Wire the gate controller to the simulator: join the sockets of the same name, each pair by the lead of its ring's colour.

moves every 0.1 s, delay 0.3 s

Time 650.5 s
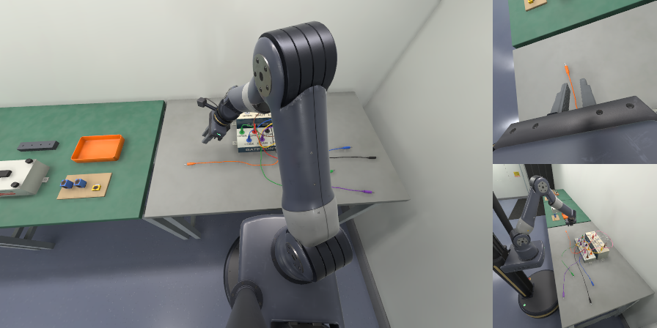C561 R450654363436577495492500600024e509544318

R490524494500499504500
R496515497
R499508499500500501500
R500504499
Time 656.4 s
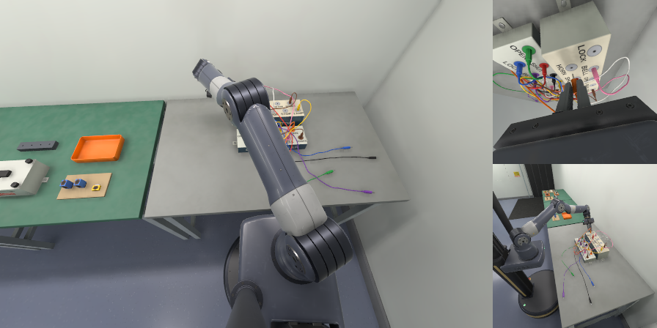C561 R496651412566575507490500599011e495578338

R501499499
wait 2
R501505499
R501510500
R501511500
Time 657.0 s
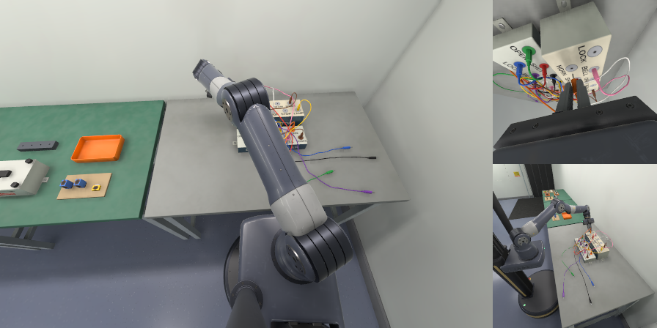C561 R496651412566575507490500599011e495578338

R501508499
R501504499
R501502499
hold
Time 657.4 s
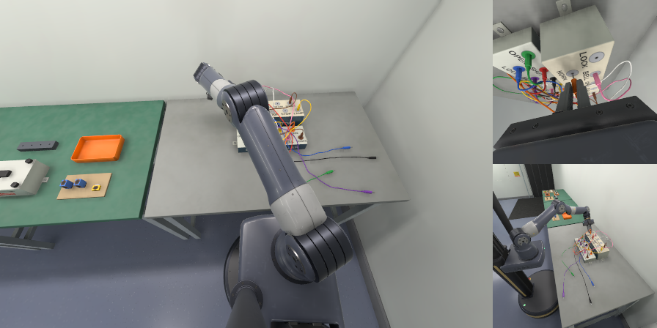C561 R497655412566575506490500599011e495580338

hold
R501506499
R501511499
R501513499
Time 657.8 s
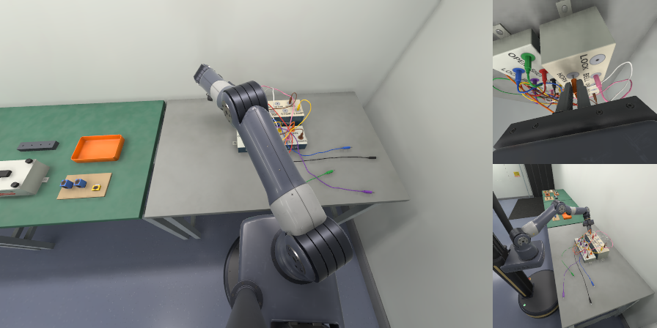C561 R496655413566575507490500599011e495581339

R501514499
R501514499
R501510499
R501507499
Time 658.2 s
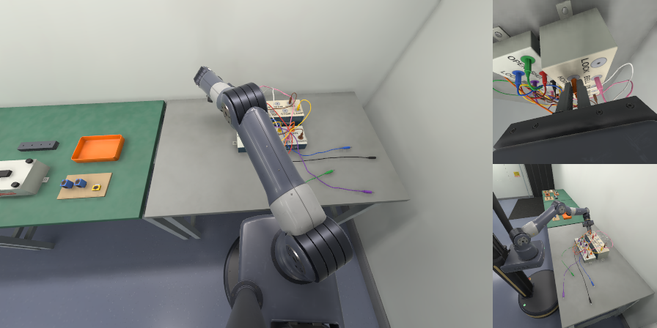C561 R496658413567574507490500599011e494582339

R501504499
R501500499
R501498499
R501497499
hold
